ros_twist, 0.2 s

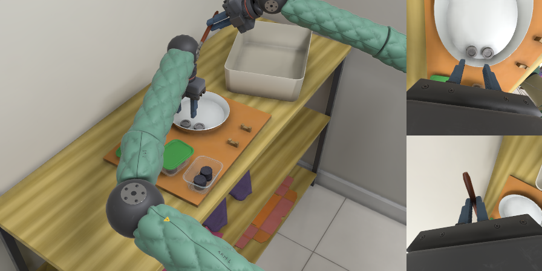R 1033 -226 260, 70 48 -53, -34 -43 -84, 11. L 927 -29 87, -1 0 -100, -93 -37 1, 42. Camera 72 632 972, 56 -48 -67, -65 -76 0

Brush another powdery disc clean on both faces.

right_twist: {linear: {x: 0.000, y: 0.000, z: 0.000}, angular: {x: 0.00, y: 0.00, z: 0.00}}
right_gripper: {position: 0.000}
left_twist: {linear: {x: 0.065, y: -0.038, z: -0.101}, angular: {x: 0.00, y: 0.00, z: 0.00}}
left_gripper: {position: 0.042}
